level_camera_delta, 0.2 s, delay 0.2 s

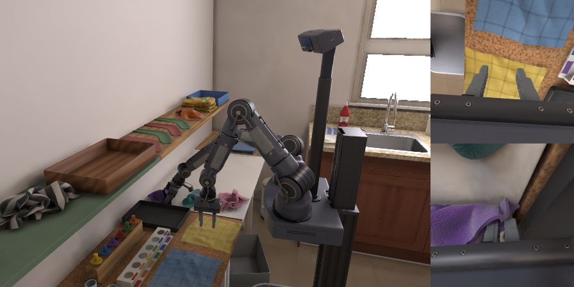R -266 911 1593, -48 88 1, -2 0 -100, 7. L -22 788 1187, 0 100 0, -99 0 17, 45. Base. Camera 1670, 0 33 94, 100 -1 0

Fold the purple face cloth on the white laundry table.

R510463501500500505499 L500500500 B500500500
